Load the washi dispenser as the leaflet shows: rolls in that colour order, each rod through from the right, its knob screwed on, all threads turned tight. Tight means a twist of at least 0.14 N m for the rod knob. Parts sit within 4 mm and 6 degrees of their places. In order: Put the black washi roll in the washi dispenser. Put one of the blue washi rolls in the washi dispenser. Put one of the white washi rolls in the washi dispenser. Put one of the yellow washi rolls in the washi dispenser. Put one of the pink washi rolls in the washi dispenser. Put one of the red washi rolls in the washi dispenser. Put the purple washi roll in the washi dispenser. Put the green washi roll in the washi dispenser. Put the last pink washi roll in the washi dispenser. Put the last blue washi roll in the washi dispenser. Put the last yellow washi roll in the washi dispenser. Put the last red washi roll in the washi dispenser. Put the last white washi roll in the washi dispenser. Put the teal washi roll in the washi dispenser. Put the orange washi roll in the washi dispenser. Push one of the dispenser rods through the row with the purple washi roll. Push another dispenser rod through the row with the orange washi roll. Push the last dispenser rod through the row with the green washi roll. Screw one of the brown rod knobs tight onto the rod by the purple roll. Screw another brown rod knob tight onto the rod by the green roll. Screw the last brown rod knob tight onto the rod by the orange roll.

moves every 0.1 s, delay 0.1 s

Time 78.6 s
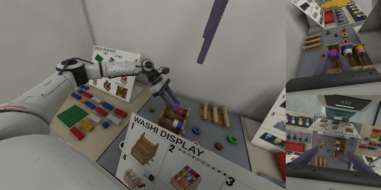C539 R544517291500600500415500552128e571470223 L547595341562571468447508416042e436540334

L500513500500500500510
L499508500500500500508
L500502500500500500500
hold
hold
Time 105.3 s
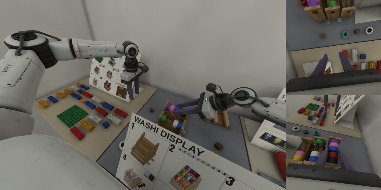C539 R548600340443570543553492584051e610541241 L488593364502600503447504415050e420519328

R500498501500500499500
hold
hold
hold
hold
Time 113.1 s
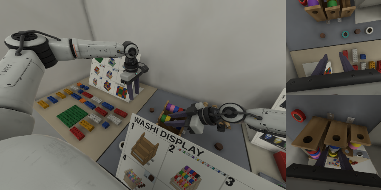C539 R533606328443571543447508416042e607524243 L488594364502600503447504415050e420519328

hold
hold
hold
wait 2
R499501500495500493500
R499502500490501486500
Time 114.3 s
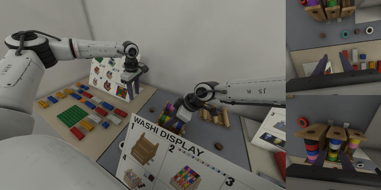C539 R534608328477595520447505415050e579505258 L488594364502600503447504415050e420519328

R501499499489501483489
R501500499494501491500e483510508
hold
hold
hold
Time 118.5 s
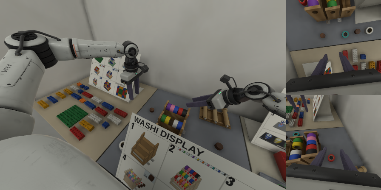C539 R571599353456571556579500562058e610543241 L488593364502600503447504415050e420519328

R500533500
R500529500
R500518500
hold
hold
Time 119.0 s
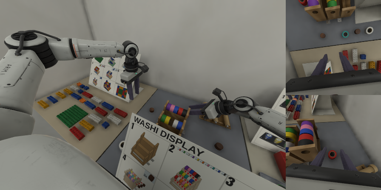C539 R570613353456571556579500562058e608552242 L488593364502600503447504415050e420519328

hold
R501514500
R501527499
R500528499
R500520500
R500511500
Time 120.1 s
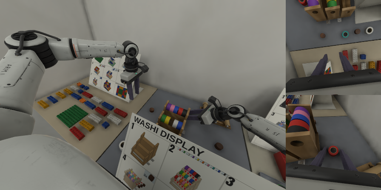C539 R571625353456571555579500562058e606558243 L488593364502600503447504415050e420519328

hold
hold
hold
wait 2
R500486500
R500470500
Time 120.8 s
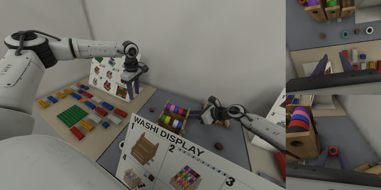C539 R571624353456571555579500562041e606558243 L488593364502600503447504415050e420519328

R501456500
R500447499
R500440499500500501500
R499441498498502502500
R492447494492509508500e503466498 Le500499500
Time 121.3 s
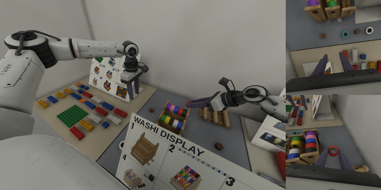C539 R571597352457571556579501561041e610545241 L488593364502600503447504415050e420519328

R484457489486517514500
R480474485482522517500
R479488484481523519500
R478496484480524520500
R478500484479524521500 L500500500
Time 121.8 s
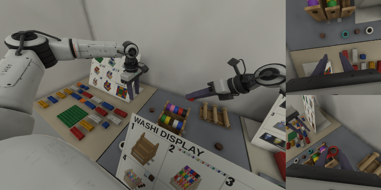C539 R560581345454573550588543518042e611529239 L488594364502600503447504415050e420519328

R478502484479525520500
R478503483480525519500
R478505483479524518500
R478506484478524518500e497487500
R478508484478525518500
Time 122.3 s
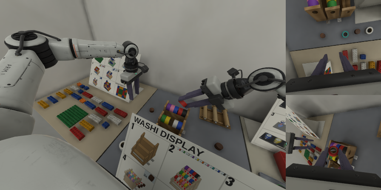C539 R549583337449574544566566465042e612525237 L488594364502600503447504415050e420519328

R478509483478525517500
R478510483478525517500
R477511483477525517500
R477512483477524516500
R478513484477524516500
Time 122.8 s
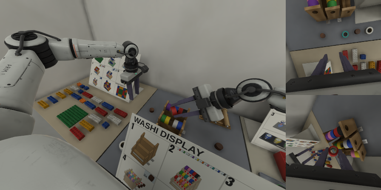C539 R537588328445574538516554418042e610519238 L488594364502600503447504415050e420519328

R478514484477524516500
R478515483476524516500
R479515484476524515500
R479515485478523514500
R483513487482519512500
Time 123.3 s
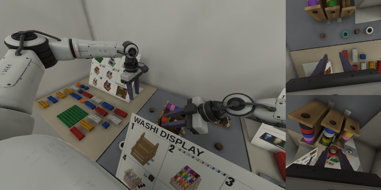C539 R525596319439572533463511408042e606515241 L488594364502600503447504415050e420519328

R488509490486514509500
R493504495492507505500
hold
hold
hold
R500502500501501500500
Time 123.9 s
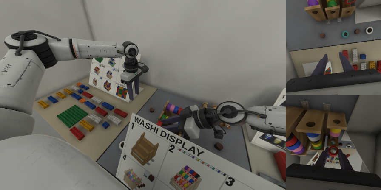C539 R520599316437571532447491415041e604515243 L488594364502600503447504415050e420519328

R500505500
R500512500
R500519501500500499500
R499522501
R499522501
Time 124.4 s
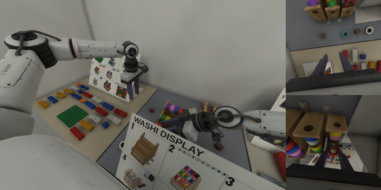C539 R520605316437571533447492416041e603517245 L488594364502600503447504415050e420519328

R499519500
R499513500500500500510
R500507501500500500509
hold
hold
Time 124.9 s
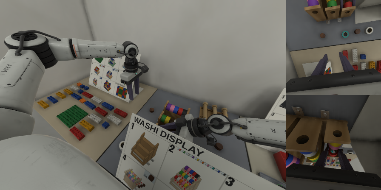C539 R519613316437571533447492416041e603523248 L488594364502600503447504415050e420519328

hold
hold
hold
hold
R503487499 L497503488498492504508
R508474498 L494507474495484509500
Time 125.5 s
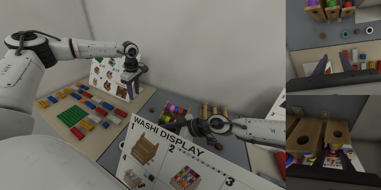C539 R519613316437571533447492416050e603523248 L488594363501600503449503414050e420519328

R517467493 L492511460493476514500
R525466487 L490514451492470518500e521495505
R535469482 L489515447492468520500e524496505
R543474477 L489516446494467521500e524499505
R546478474 L489518446495468523500e526504506
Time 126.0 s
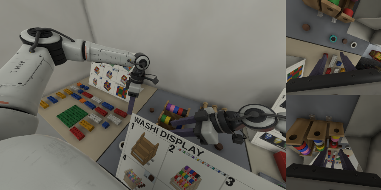C539 R533595309438571533446492416050e610513234 L482601339474595484500483401058e429517330

R547481473 L489518446496469524500e527507506
R549485473 L490519447498470524500e528511506
R550489472 L491519449499472524500e527513505
R550494472e514520452 L493516458499477521500e520517504
R551499471 L495512469499483516500e509522504
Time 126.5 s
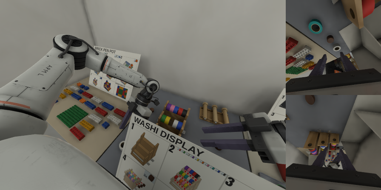C539 R562586293437570533446492416050e623517201 L476612309449575457561496421058e446523333

R552503472e507525459 L498507484500490508500e502514502
R552506472e503523464 L499502495e499505501
R551510472
R548511473
R540510478
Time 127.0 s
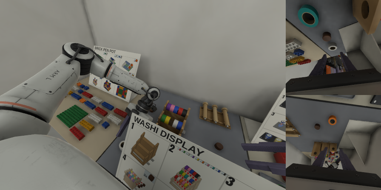C539 R587588279437570533446492416050e624526184 L475613304448571452568500427058e446527334

R529508484
R516505492
hold
R501501500
hold
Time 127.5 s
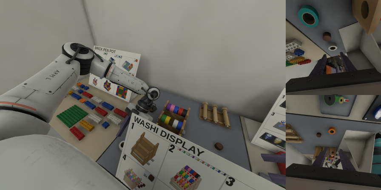C539 R597591273437570533447492416050e624530178 L475613304448571452568500427058e446527334

L500503500
L500514500
L500526499
L500527499499500500500
L499520499
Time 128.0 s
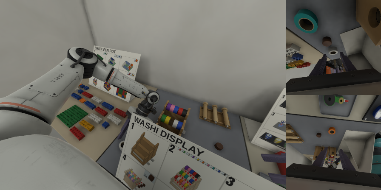C539 R597591273437571533447492416050e624530178 L475621304448571452568500427058e447530334

L499511500e500511501
Re500499500 L500504500501500500500
hold
L500500500500500500480
R500499500
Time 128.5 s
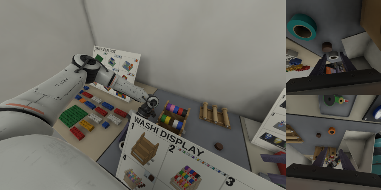C539 R597591273437571533447492416050e624530178 L475625304448570452568500427058e448536335

hold
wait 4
L500500500500500500496
hold
hold
L501486502
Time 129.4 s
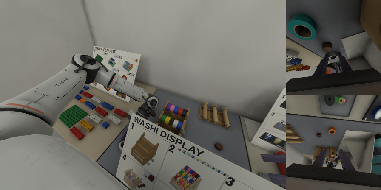C539 R597591273437571533447492416050e624530178 L475625304448570452568500427041e448536335

L503471507e497482499
L509463519e501478498
L516461531500500499500
L524462538499503494500
L530465538499507487500
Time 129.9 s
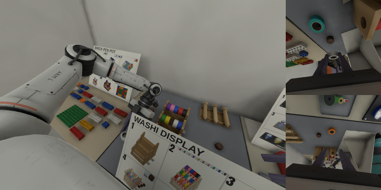C539 R597591273437571533447492416050e624530178 L479610312449571452568499427041e448527334

L537467532499511478500
L541470525498515471500
L541475518498517467500
L538481511499517466500
L535487504501517466500e475498499
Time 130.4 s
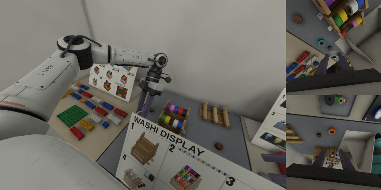C539 R597591273437571533447492416050e624530178 L500592328474587458543471414041e447522333

L532493498503517466500
L530499492504518466500
L526505488506518467500
L523511484508517467500
L521514479509517467500
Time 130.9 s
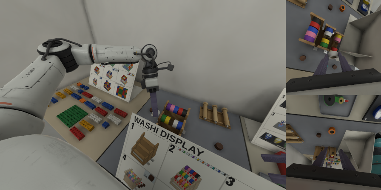C539 R597591273437571533447492416050e624530178 L517590326519592465489466406041e431526332

L519517476510517468500
L516518475510516469500
L512516478508513474500
L508512483506510481500
L504508490504505490500
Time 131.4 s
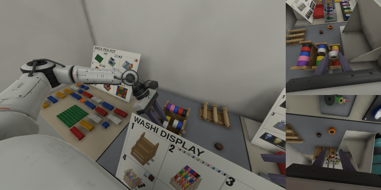C539 R597591273437571533447492416050e624530178 L526598314558575468451501413041e413540328

hold
L500501499
hold
hold
hold
L501501499499501500500
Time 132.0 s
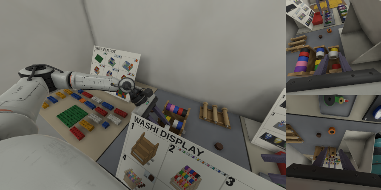C539 R597591273437571533447492416050e624530178 L527600311563571468447509415041e411542326

L502503499
L501510499e501500501
L500518499
L500522500
L500523500
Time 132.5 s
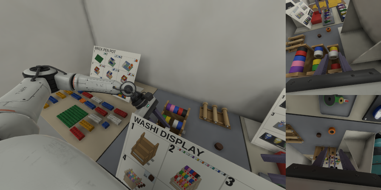C539 R597591273437571533447492416050e624530178 L528606311563570467446508416041e412543327

L500519501
L500513500501500500510
L500507500501500500509
L499502500500500500500
hold
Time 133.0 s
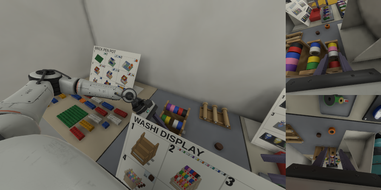C539 R597591273437571533447492416050e624530178 L528613311563570467446509416051e413547327

L500500500500500501500
L501501499503500507500
L501502499507499514500
L502503499511499522500
L501504499513499528500e559467517
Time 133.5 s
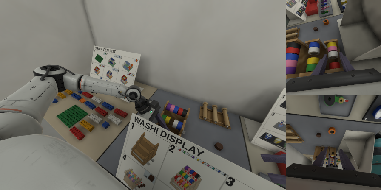C539 R597591273437571533447492416050e624530178 L528614310552581473446506416050e418543329

L501502501515498531500
L500501501515498530500
L499500501512499525500
L500499500509499518489
L500499500505500509500
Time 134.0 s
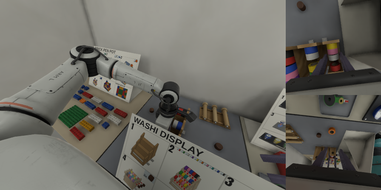C539 R597592273437571533447492416050e624530178 L528615311505600497446500416050e453529334

L499500500502500503500
L499500500
hold
hold
L499500501500500500497
L492500505500500500497
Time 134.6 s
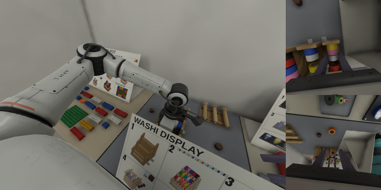C539 R597592273437571533447492416050e624530178 L528615311500600500447500415042e460527332

L486500509500500500508
L489500507
hold
hold
hold
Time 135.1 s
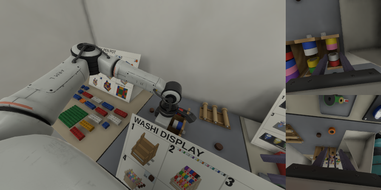C539 R597592273437571533447492416050e624530178 L524615313500600500447500415050e455527333

hold
L501483500
L505467503
L519461511501500499500e508481495
L534465520501500499500e522484493
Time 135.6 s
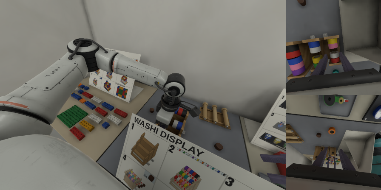C539 R597592273437571533447492416050e624530178 L526606314500600500447500415050e454524333

L538477523502500499500
L533491520502500499500
L519499511
L507500504501500499500
hold
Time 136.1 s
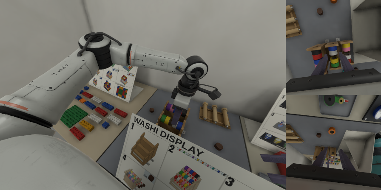C539 R597591273437571533447492416050e624530178 L541597323501600502447503415050e466520329

hold
L500508500
L500515500
L500518500
L500518501
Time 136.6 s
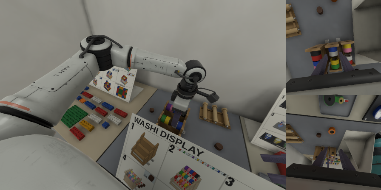C539 R597591273437571533447492416050e624530178 L542601323502600503447504415050e466521330

L500518501
L501516501
L501509500
hold
L500500500
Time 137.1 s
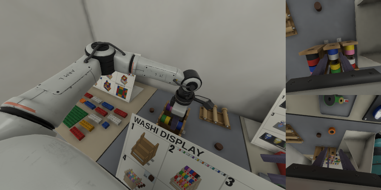C539 R597591273437571533447492416050e624530178 L542609324502600503447504415050e467526330

L500500500500500500489
hold
hold
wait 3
L501500500500500499509
L502500500
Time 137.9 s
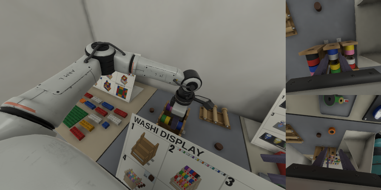C539 R597591273437571533447492416050e624530178 L542609323502600503447503415041e467526330

hold
L501500500
hold
hold
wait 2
L499485500500499500500
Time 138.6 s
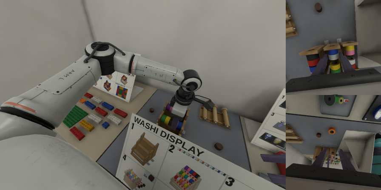C539 R597591273437571533447492416050e624530178 L542609323503600503447504415050e467526330

L497469502500498499508
L490460512500493493500
L482459523500487487500
L473463532499481481500e428492504
L465473534498478477500e415502498
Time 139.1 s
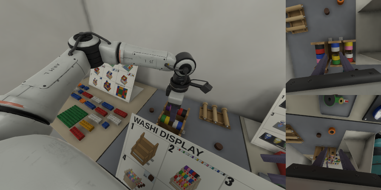C539 R597591273437571533447492416050e624530178 L538593329513599504457509410050e454519332

L457495525497478476500
L452516513496479477500
L452531502495482479500
L455538495495485482500
L458541491495487484500
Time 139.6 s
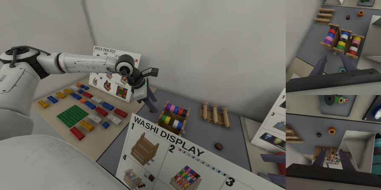C539 R597591273437571533447492416050e624530178 L515593340551585511500512401058e406530324

L460541490495489485500
L467535492496491488500
L476526494497493492500
L487514497498496496500
hold
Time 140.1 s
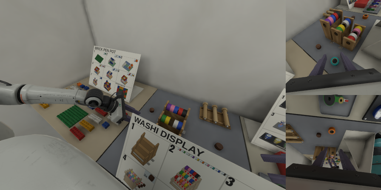C539 R597591273437571533447492416050e624530178 L496612335568571516522502402058e382540303

hold
hold
hold
L501514500
L501527500500501500500
